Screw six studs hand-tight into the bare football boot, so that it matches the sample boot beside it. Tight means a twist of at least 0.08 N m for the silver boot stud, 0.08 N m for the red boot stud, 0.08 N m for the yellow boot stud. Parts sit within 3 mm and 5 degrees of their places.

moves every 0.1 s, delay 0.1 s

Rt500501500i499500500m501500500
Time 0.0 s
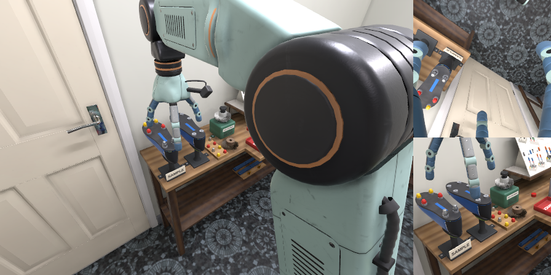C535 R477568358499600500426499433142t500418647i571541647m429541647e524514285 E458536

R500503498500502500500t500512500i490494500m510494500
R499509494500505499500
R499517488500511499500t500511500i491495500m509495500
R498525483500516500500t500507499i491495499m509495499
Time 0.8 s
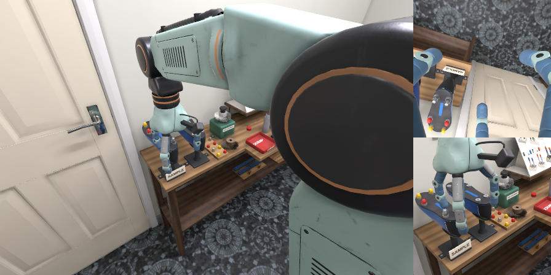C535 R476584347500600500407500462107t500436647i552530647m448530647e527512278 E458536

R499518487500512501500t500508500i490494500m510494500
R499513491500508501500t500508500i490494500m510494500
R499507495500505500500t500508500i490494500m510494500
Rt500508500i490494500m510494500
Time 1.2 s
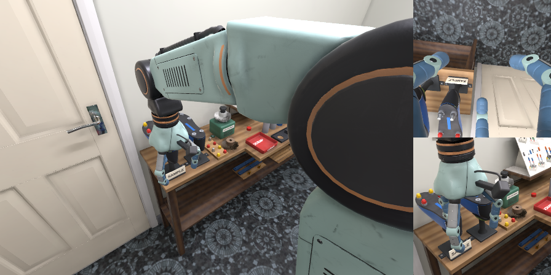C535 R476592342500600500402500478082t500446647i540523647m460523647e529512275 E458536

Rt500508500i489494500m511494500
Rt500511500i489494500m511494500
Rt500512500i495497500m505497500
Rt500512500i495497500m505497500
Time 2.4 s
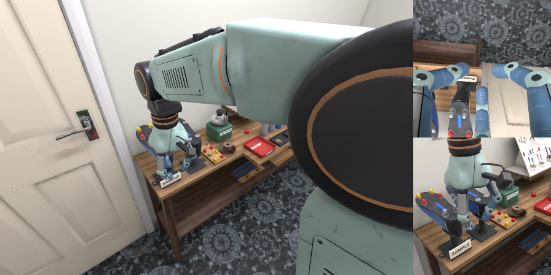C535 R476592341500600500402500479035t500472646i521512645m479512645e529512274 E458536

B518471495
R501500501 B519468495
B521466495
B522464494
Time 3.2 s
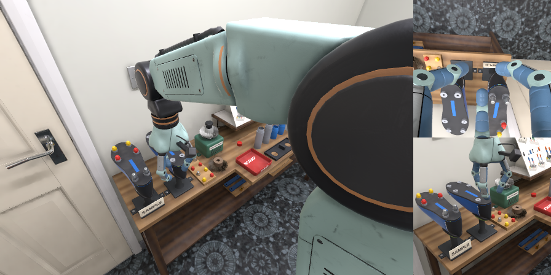C535 R476592342500600500402500479041t500471647i525514647m475514647e529512273 E458536

B523461494
B523461494
B523463494
B522464494
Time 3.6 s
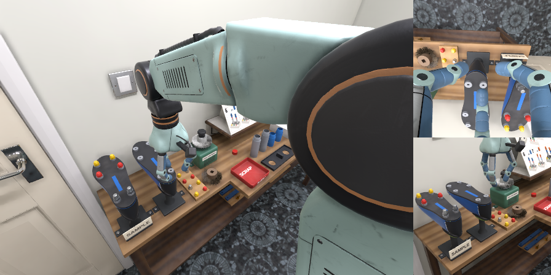C535 R476592342500600500402500479041t500471647i525514647m475514647e528512273 E458536

B521465494
B520467494
B518470495
B517472496
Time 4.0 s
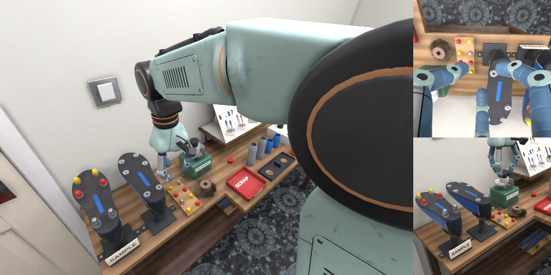C535 R476592341500600500402500479041t500471647i525514647m475514647e529512273 E458536

B516474496
B514477496
B511481497
B509485498
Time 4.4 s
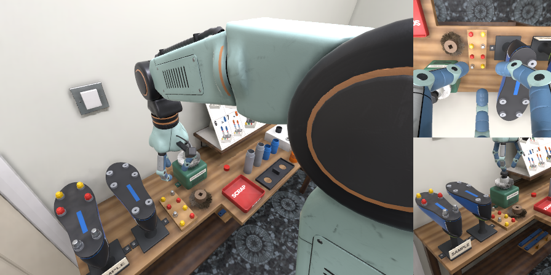C535 R476592341500600500402500479041t500471647i525514647m475514647e529512274 E458536

B508488498
B505492498
B503495499
hold
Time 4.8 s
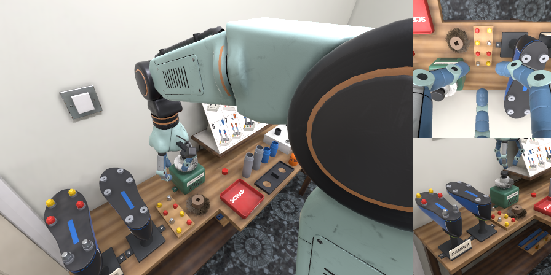C535 R476592341500600500402500479041t500471647i525514647m475514647e529512275 E458536

hold
hold
E507503
E529514
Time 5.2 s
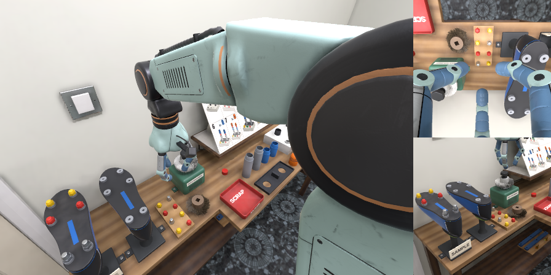C535 R476592342500600500402500479041t500471647i525514647m475514647e529512275 E458536

E561530
E590545
E605552
E597548
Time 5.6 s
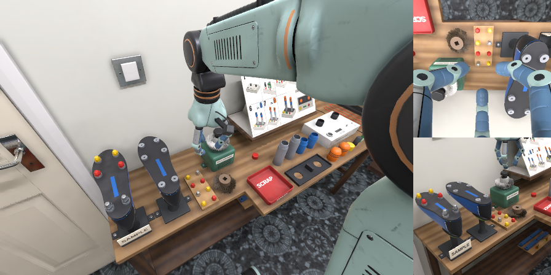C543 R506589345500600500400500505041t500471647i525514647m475514647e540509268 E473543

E570534
hold
hold
hold
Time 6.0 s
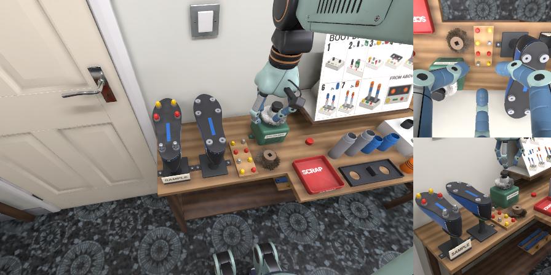C551 R539587341500600500406500534041t500471647i525514647m475514647e549506256 E490552

hold
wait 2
R500501500500499500500t500502500i499499500m501499500
R498507498500494500500t500505500i495497500m505497500
R495516495500488500500t500505500
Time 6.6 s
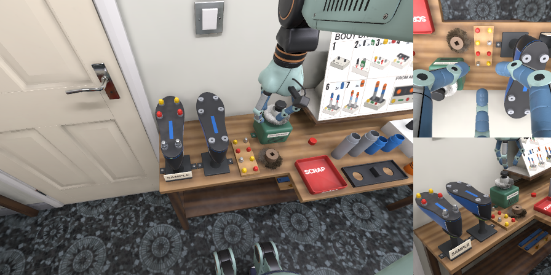C551 R540587340500600500406500535041t500472647i525514647m475514647e550506256 E491552

R490528492500479500500t500505500i495497500m505497500
R488539490500472500500i498499500m502499500
R488549490500472500500t500504499i495497498m505497498
R490554492500478500500t500501500i499499500m501499500
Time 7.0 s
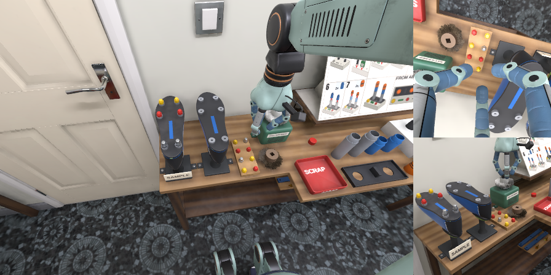C551 R536598337500600500400500506029t500478647i520511647m480511647e549506256 E491552

R494557495500486500500t500504499i494497498m506497498
R498557498t500499500i501501500m499501500
R499556499501498501500t500504498i495497498m505497498
R500553500t500500501i501501501m499501501
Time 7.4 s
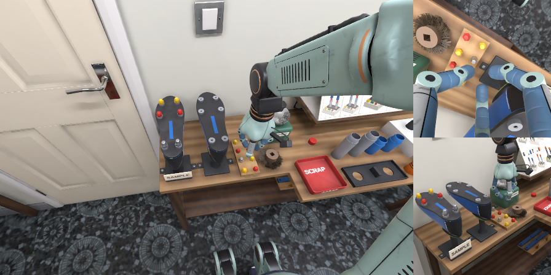C551 R534623335501600499401500484022t500480646i516509645m484509645e547509266 E491552

R500546500t500500501
R500536500
R500525500
R500515500
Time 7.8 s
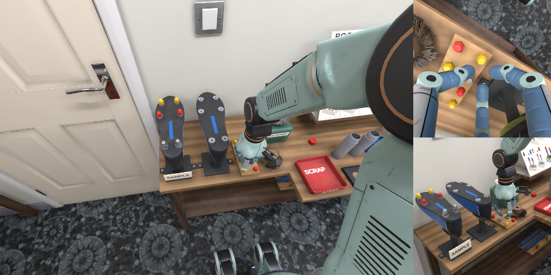C551 R534643335500600500401500483023t500480647i516510646m484510646e545514279 E491552

R500507500
hold
hold
hold
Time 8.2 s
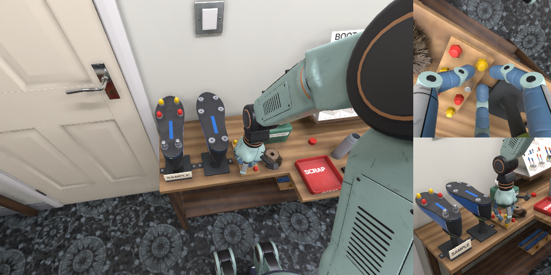C551 R534647335500600500401500483023t500480647i517510646m483510646e544516282 E491552

R502505498
R503509497
R503511498
R502511499
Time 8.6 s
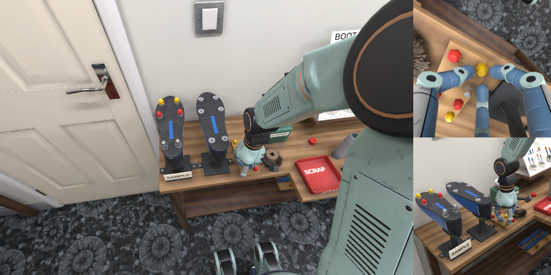C551 R534649334500600500401500483023t500480647i517510646m483510646e544516283 E491552

R501510499
R500508500
hold
hold
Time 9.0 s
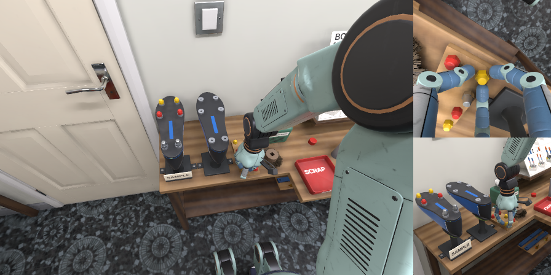C551 R535653334500600500401500483023t500480647i517510646m483510646e544518286 E491552

hold
Rt500506500i496497500m504497500
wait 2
Rt500506500i496497500m504497500
Rt500502499i498499499m502499499
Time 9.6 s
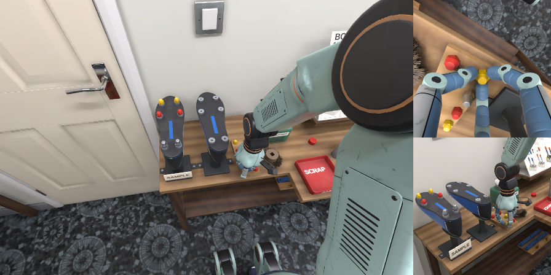C551 R535653334500600500401500483015t500485647i514508647m486508647e544518286 E491552

Rt500506497i493496496m507496496
Rt500510494i488493492m512493492
Rt500511494i486492492m514492492
Ri487493493
hold
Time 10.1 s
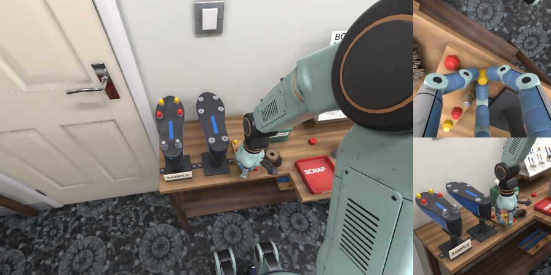C551 R535653334500600500401500483012t500487646i512507646m488507646e544518286 E491552

R500498500
R500493500
R500486500
R500474500
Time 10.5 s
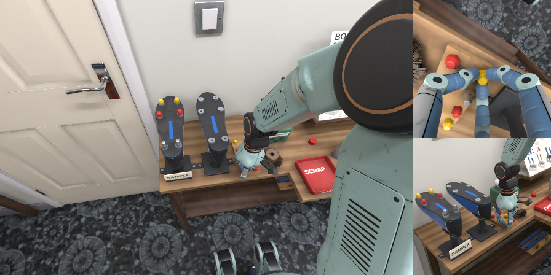C551 R535652334500600500401500483012t500487646i512507646m488507646e544518285 E491552

R500463500
R500452500
R500445500
R500441499
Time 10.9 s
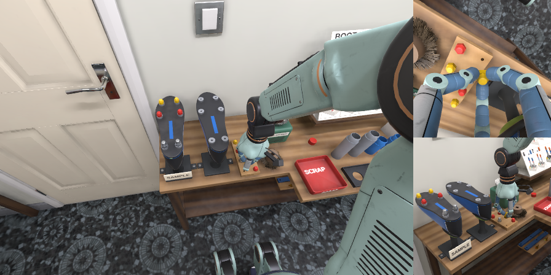C551 R535637334500600501401500483012t500487646i512507646m488507646e546512273 E491552

R500440500
R499442501
R496443505499497499500
R487456518499488499500
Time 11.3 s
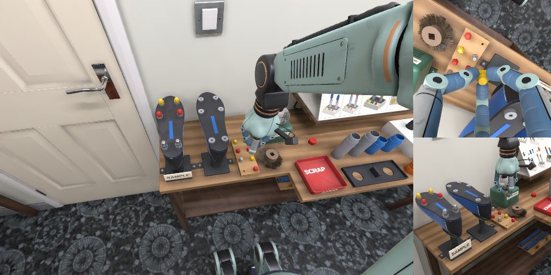C551 R534611334500600501401500483012t500487646i512507646m488507646e549507258 E491552

R476471532499478500500
R468487543499471500500
R464498547499468500500
R463504548500467500500
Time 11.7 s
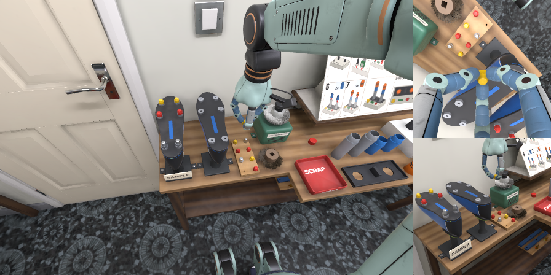C551 R525597346500600500410500456012t500487646i512507646m488507646e547509265 E491552

R463505548500466500500
R464505548500467501500
R464505548500467501500
R465505546501468501500
